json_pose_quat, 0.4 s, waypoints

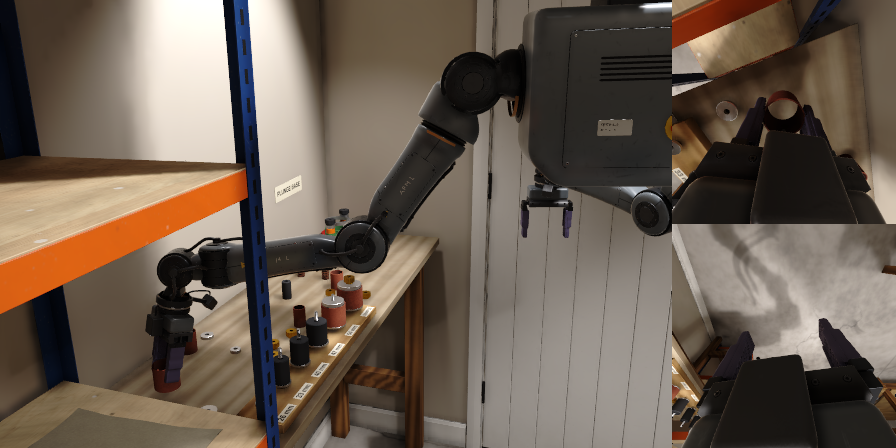R 534 9 180, 0 0 -100, 0 -100 0, 94. L -42 830 67, -17 17 -97, 69 72 0, 51. Base. Camera -1079 329 668, 95 14 -27, 13 -99 -4
{"right": {"position": [0.534, 0.009, 0.180], "rotation": [0.000, -1.000, 0.000, 0.000], "gripper": 0.094}, "left": {"position": [-0.042, 0.830, 0.067], "rotation": [0.111, -0.370, -0.921, -0.046], "gripper": 0.051}, "base": [0.000, 0.000, 0.000]}

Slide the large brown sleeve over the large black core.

{"right": {"position": [0.535, 0.008, 0.180]}, "left": {"position": [0.009, 0.763, 0.098], "rotation": [0.109, -0.403, -0.907, -0.048], "gripper": 0.041}}
